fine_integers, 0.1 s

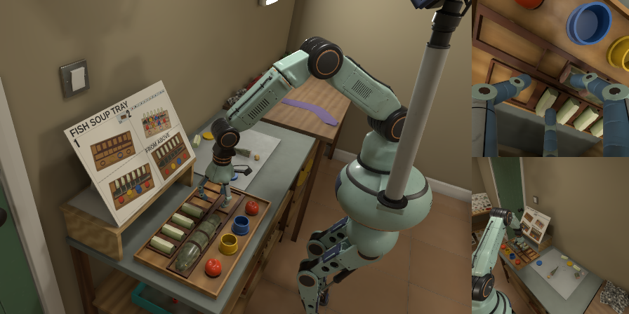R 434 359 99, 1 1 -100, 5 100 1, 61, tips 0 -38 147, 33 20 147, -34 20 147. Base. Camera 94 1201 885, 27 -78 -56, -91 -40 11
43374,35920,9872,784,31321,118,6094,0,-3777,14683,3338,1973,14651,-3351,1970,14666,0,0,0

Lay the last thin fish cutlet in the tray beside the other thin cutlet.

45315,29708,10460,1451,31324,78,6041,0,-3785,14679,3351,1972,14651,-3344,1954,14665,3,6,0
